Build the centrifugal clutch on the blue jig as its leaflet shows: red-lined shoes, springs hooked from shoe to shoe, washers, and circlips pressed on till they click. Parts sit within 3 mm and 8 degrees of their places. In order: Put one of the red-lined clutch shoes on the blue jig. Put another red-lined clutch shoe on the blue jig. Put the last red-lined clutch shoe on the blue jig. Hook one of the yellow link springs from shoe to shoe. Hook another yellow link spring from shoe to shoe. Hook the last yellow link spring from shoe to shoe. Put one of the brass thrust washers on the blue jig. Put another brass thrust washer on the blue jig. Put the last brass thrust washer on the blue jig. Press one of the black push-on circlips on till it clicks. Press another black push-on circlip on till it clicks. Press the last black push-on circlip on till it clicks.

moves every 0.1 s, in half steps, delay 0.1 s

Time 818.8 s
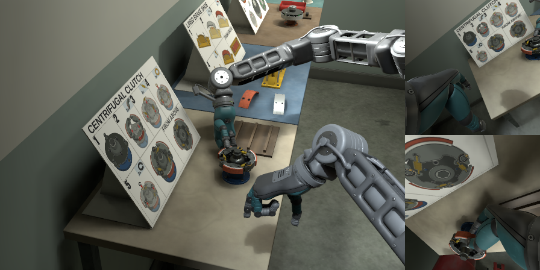C533 R516684520517509402499600509004t516534624i516560625m507545563r490543556e594632590 L533658424500600500597500477056t515502624i515405626m506456574r490460566e593619334

R500504500
R500502502
R500502504
R500502506
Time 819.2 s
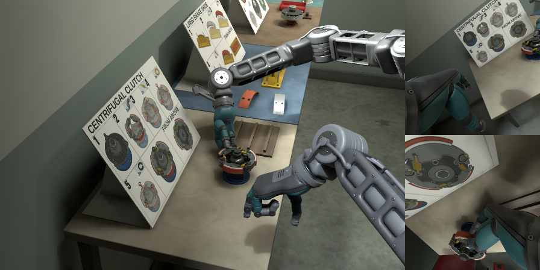C533 R516684520517509402498600509004t516533624i516559625m507545563r490543556e594632590 L533658424500600500597500477056t515502624i515405626m506457574r490460566e593619334

hold
R500500504
R500498502
R500496502
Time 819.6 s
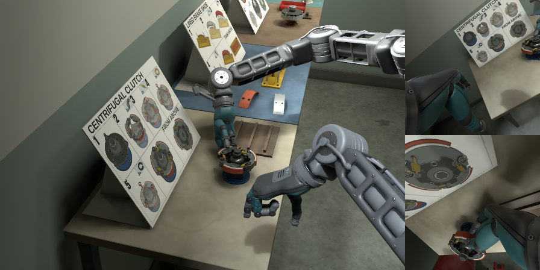C533 R516684521517509402499600509004t516533624i516559625m507545563r490543556e594632590 L533658424500600500597500477056t515502624i515405626m506457574r490460566e593619334

R498496498
hold
R498498496
R498498496
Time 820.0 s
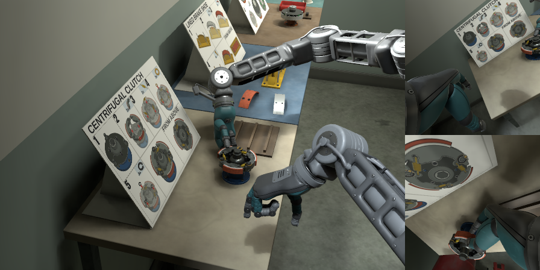C533 R516684520517509402499600509004t516534624i516559625m507545563r490543556e594632591 L533658424500600500597500477056t515502624i515405626m506457574r490460566e593619334

R498498496
hold
hold
hold
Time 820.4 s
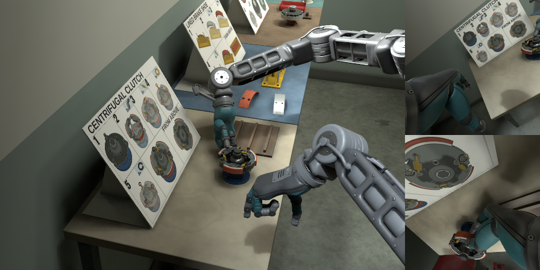C533 R516684520517509402499600509004t516534624i516560625m507545563r490543556e594632590 L533658424500600500597500477056t515502624i515405626m506457574r490460566e593619334

hold
R498500498
R498502498
R500504500
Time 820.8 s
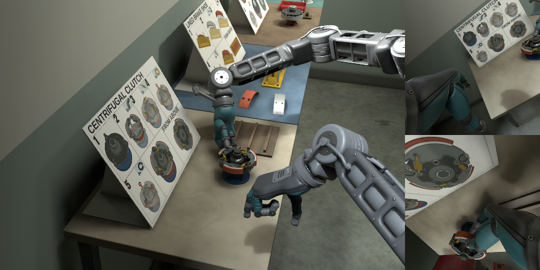C533 R516684520517509402499600509004t516534624i516560625m507545563r490543556e594632590 L533658424500600500597500477056t515502624i515405626m506457574r490460566e593619334

R500502502
R500502504
R500502506
hold
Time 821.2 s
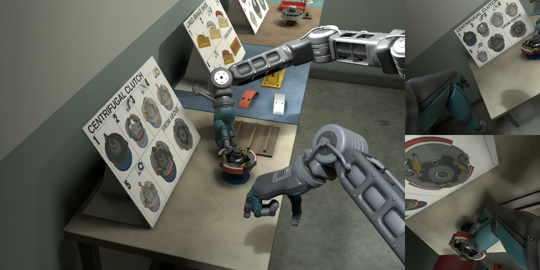C533 R516684520517509402498600508004t516533624i516559625m507545563r490543556e594632590 L533658424500600500597500477056t515502624i515405626m506457574r490460566e593619334

R500500504
R500498502
R500496502
R498496500
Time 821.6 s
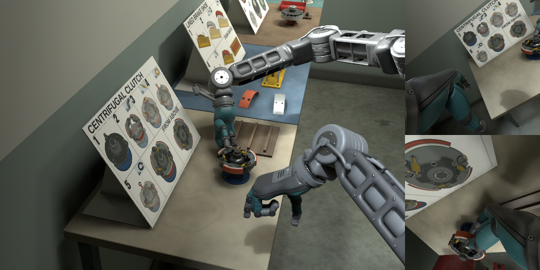C533 R516684521517509402499600509004t516533624i516559625m507545563r490543556e594632591 L533658424500600500597500477056t515502624i515405626m506457574r490460566e593619334

R498496496t501515495
R498498494
hold
hold
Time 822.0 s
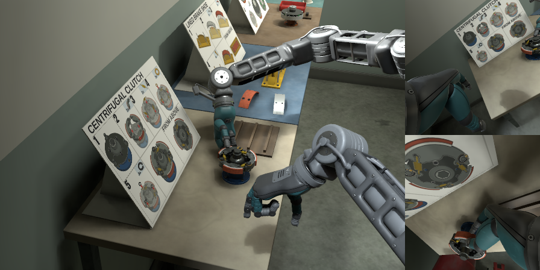C533 R516684520517509402499600509004t516534624i516559625m507545563r490543556e594632590 L533658424500600500597500477056t515502624i515405626m506456574r490460566e593619334

hold
R498502498
R500504498
R500502500
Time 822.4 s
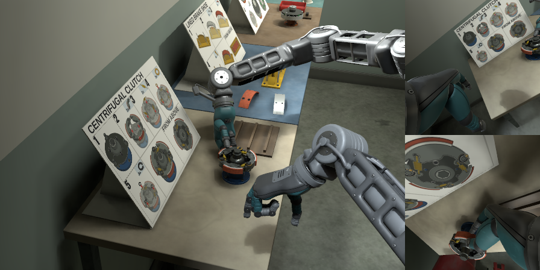C533 R516684520517509402499600509004t516533624i516559625m507545563r490543556e594632590 L533658424500600500597500477056t515502624i515405626m506457574r490460566e593619334

R500502502
R500502504
R500500506
hold
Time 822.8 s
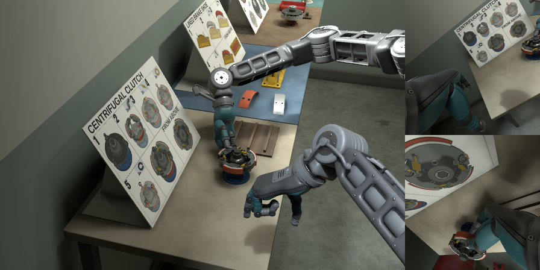C533 R516685520517509402499600508004t516533624i516559625m507545563r490543556e594632590 L533658424500600500597500477056t515502624i515405626m506456574r490460566e593619334

hold
R500498500
R500496500
hold
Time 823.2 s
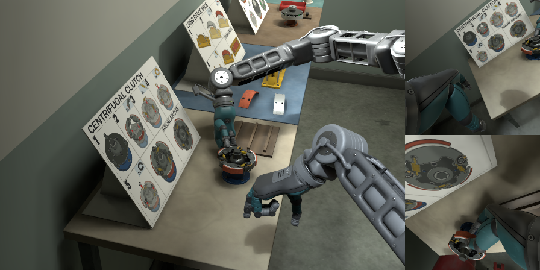C533 R516684520517509402499600509004t516533624i516559625m507545563r490543556e594632591 L533658424500600500597500477056t515502624i515405626m506457574r490460566e593619334

R498496498
R498498494
R498498494
hold
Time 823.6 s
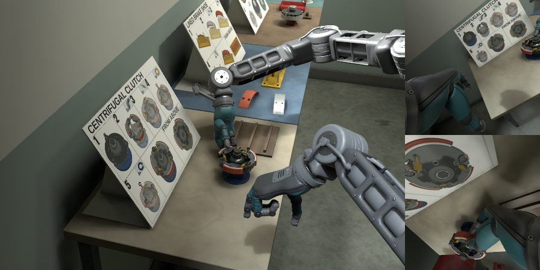C533 R516684520517509402499600509004t516533624i516559625m507545563r490543556e594632590 L533658424500600500597500477056t515502624i515405626m506456574r490460566e593619334

hold
R500502498
R500504498
R500504500
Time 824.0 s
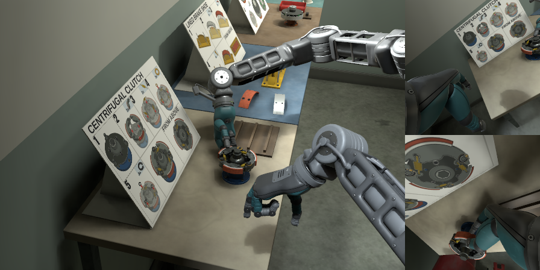C533 R516684520517509402499600509004t516533624i516559625m507545563r490543556e594632590 L533658424500600500597500477056t515502624i515405626m506456574r490460566e593619334

R500502502
R500500504
R500500506
hold
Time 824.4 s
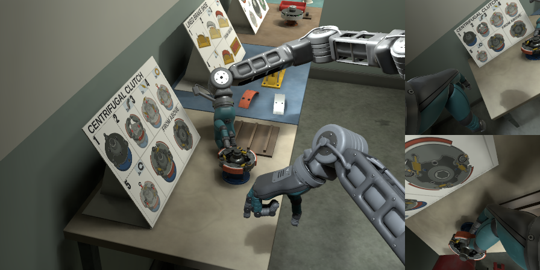C533 R516684520517509402499600509004t516533624i516559625m507545563r490543556e594633590 L533658424500600500597500477056t515502624i515405626m506457574r490460566e593619334

hold
R500498502
R500496500
hold
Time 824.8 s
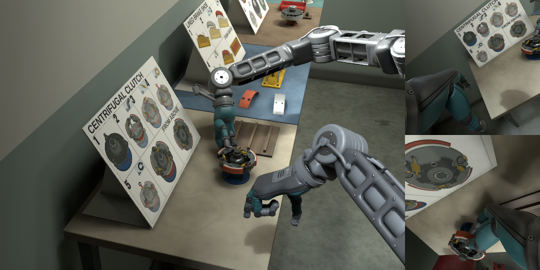C533 R516684521517509402499600509004t516533624i516559625m507545563r490543556e594632591 L533658424500600500597500477056t515502624i515405626m506457574r490460566e593619334

R498496496
R498498496
R498498494
hold
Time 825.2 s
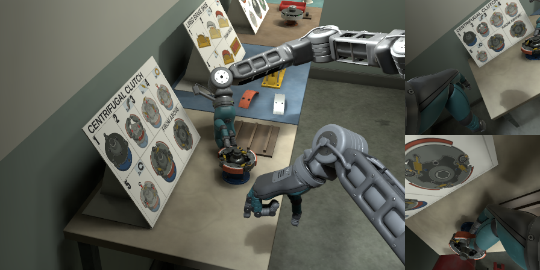C533 R516684520517509402499600509004t516533624i516559625m507545563r490543556e594632590 L533658424500600500597500477056t515502624i515405626m506457574r490460566e593619334

hold
hold
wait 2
R500502498
R500504498
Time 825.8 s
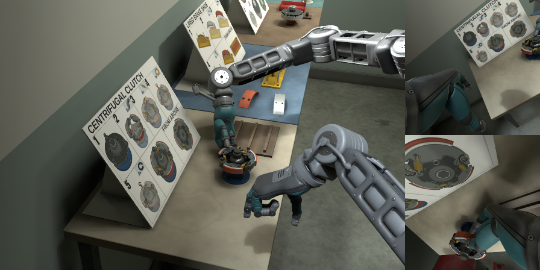C533 R516684520517509402499600509004t515533624i516559625m507545563r490543556e594632590 L533658424500600500597500477056t515502624i515405626m506457574r490460566e593619334

R500504500
R500502502
R500502504
R500500506
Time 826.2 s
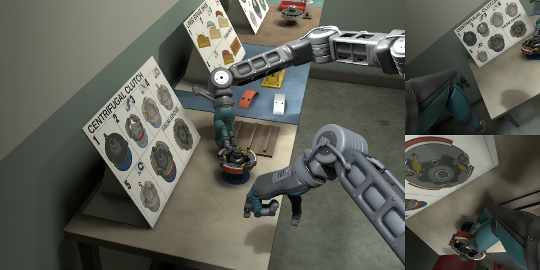C533 R516684520517509402499600509004t516533624i516559625m507545563r490543556e594633590 L533658424500600500597500477056t515502624i515405626m506456574r490460566e593619334

hold
hold
hold
R500496500
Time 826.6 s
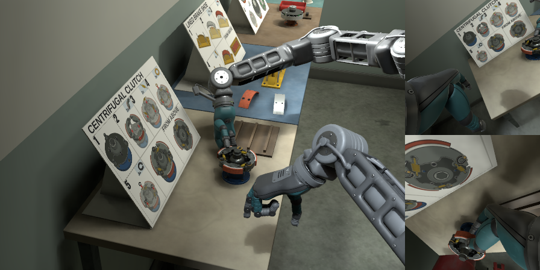C533 R516684521517509402499600509004t516533624i516559625m507545563r490543556e594633590 L533658424500600500597500477056t515502624i515405626m506457574r490460566e593619334

R500496498
hold
R498498496
R498498494
